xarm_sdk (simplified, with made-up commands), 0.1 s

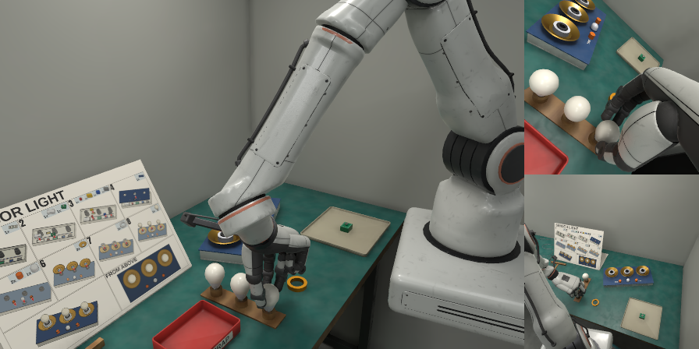R 420 174 73, 0 0 -100, -1 -100 0, 36, tips 21 35 177, 34 91 178, 9 94 178, -14 61 79, -31 60 72. Base. Camera 151 775 594, 39 -84 -37, -91 -41 -1
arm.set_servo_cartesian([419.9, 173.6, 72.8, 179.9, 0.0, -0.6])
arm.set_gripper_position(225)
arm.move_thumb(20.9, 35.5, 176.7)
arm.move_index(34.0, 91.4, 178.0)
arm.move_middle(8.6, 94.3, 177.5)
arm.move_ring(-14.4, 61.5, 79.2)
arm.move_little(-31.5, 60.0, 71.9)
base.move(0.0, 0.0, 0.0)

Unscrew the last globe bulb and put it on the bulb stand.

arm.set_servo_cartesian([419.9, 173.7, 72.2, 179.9, 0.0, -0.6])
arm.set_gripper_position(239)
arm.move_thumb(20.9, 34.5, 176.7)
arm.move_index(34.0, 93.4, 178.0)
arm.move_middle(8.6, 96.3, 177.5)
arm.move_ring(-14.6, 61.8, 78.9)
arm.move_little(-30.6, 59.5, 72.3)
base.move(-0.1, -0.1, 0.0)
